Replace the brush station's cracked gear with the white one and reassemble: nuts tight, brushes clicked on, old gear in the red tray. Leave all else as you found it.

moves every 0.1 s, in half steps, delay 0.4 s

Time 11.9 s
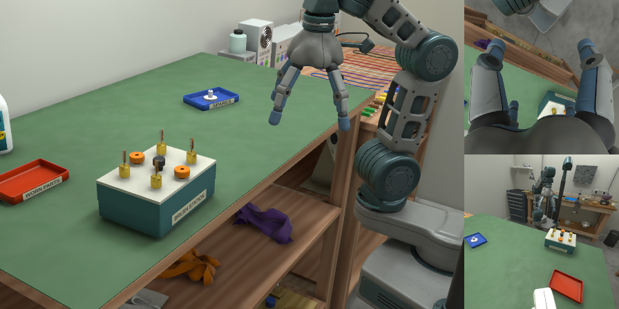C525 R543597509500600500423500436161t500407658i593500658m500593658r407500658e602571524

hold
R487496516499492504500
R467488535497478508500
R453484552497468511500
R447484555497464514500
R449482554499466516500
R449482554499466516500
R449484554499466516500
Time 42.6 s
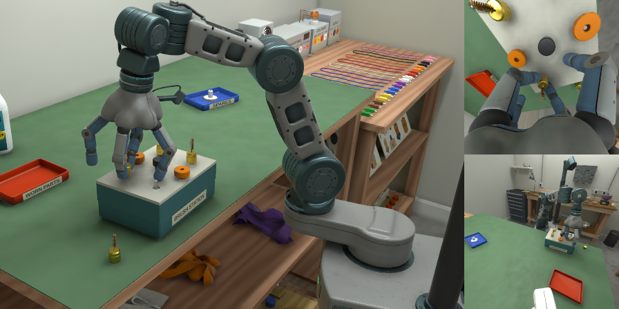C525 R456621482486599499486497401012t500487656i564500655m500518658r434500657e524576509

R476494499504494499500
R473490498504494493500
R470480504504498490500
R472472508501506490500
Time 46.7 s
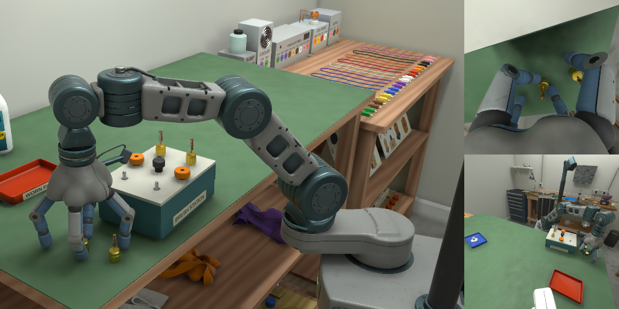C525 R441643452500600500504500400027t500484651i567500657m500529660r434500657e507588481

Rm500491499
Rm500491498
Rm500493497
Rm500498498
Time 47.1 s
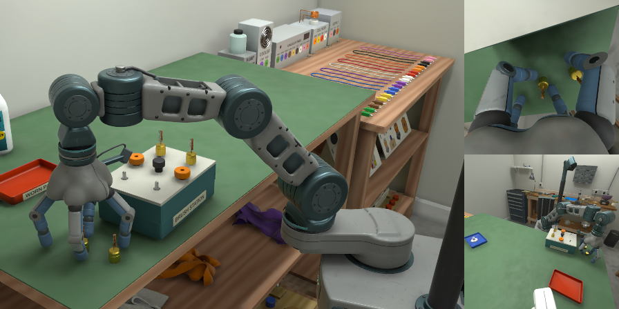C525 R442643452500600500504500400033t500477653i567500657m500529662r434500657e507588481

Rt500499501m500505499
Rt500497502m500507499
R500492500499500501500t500495504i493500500m500507499r506500500
R500458500496500510500i487500500r512500500e511490523
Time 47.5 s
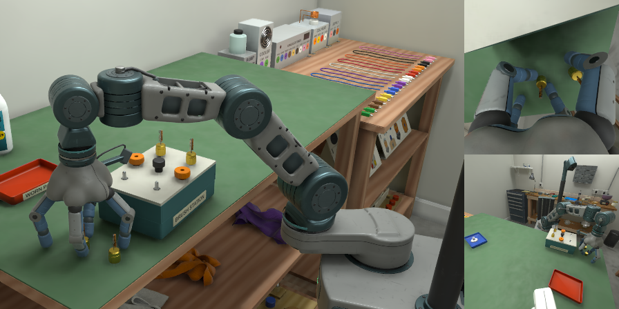C525 R441643452500600500504500400024t500477653i567500657m500520659r434500657e507588481

R503420503493500521500i487500500r512500500e515482544
R506400509491500525500i488500500r512500500e522478540
R508404511493502521500i488500500r512500500e534476526
R518420521493514513500i488500500r512500500
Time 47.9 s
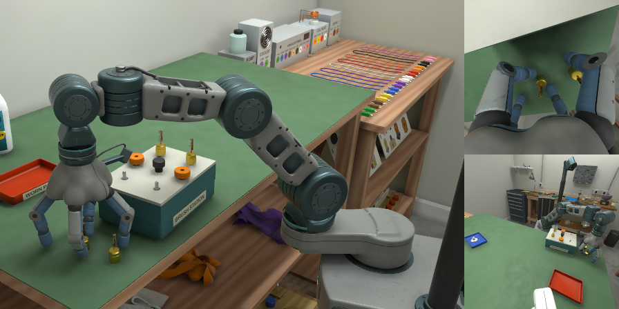C525 R441642452499600500504500400035t500473657i563500657m500526658r437500657e507587481

R527436547494530503500i488500500r512500500
R534456574497540492500i488500500r512500500
R539470582500540486500i488500500r512500500
R542474588500540486500t500501500i495500500m500499499r505500500
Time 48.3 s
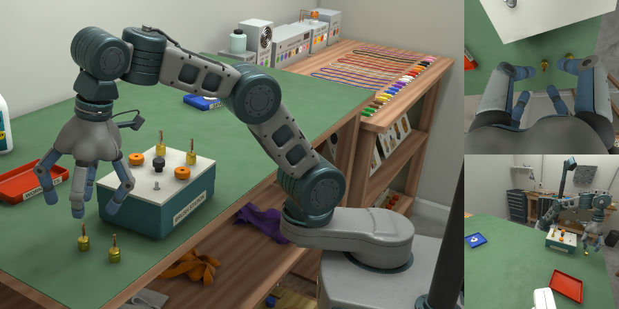C525 R442621454483598494503495400037t500472658i548500657m500528658r452500657e511583488

R544470592499540487500t500506498i495500498m500492497r506500498
R545468593500540489500t500500499i497500500m500501500r504500500
R545470591500540492500t500498500i496500500r504500500
R545474591500540494500t500497501m500504501
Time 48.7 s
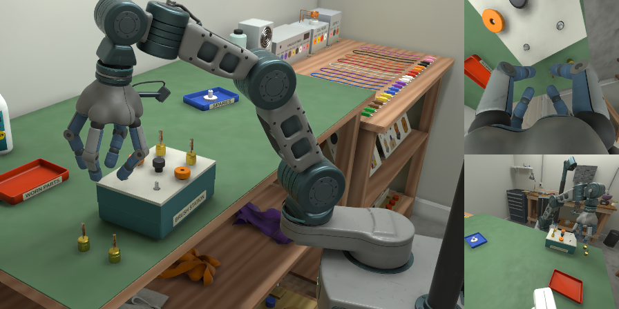C525 R450612469487599497475494403037t500472658i534500657m500528658r466500658e518578494

R546480592500540494500t500503500i497500499m500496499r504500499
R544496592501540490500t500509497i490500496m500487495r511500495
R541510586501538487500t500499501i500500501m500501501r500500501
R527512558500524492500i502500502m500505502r497500502
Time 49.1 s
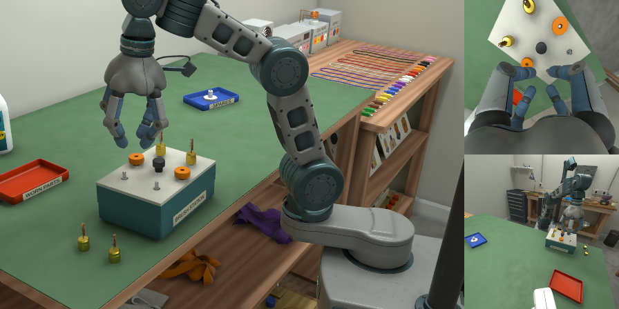C525 R459606489492600499447495416036t500472657i530500657m500527657r471500657e525575503

hold
R500502500501502499500t500498500m500504501
R500500497501500499500m500502500
hold
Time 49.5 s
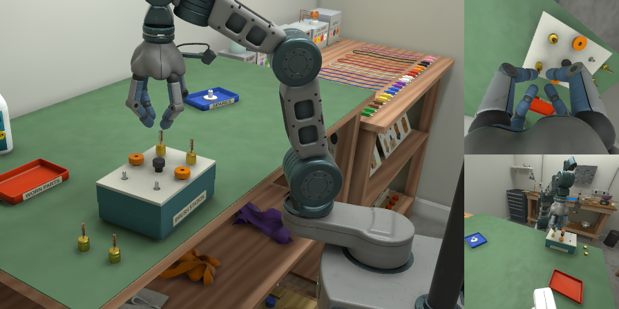C525 R468606508499600500425499434028t500475657i525500656m500522656r476500656e533572512

hold
R499500499
hold
hold
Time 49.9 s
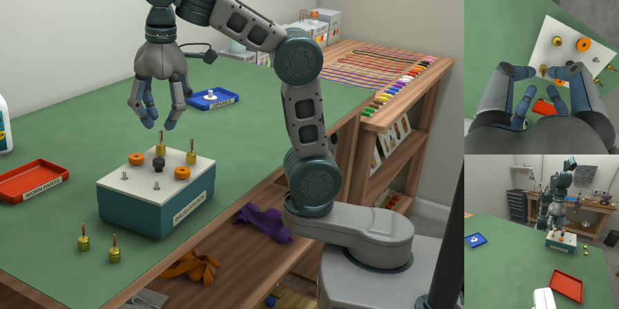C525 R469606509500600500424500435037t500472657i528500658m500528658r472500658e534572513

hold
R497508497t500501499i497500499m500498499r503500499
R496520493499500499500t500505498i491500497m500492497r509500497
R497548494t500502500i497500499m500497499r503500499
R499572499t500505499i492500497m500492497r508500497
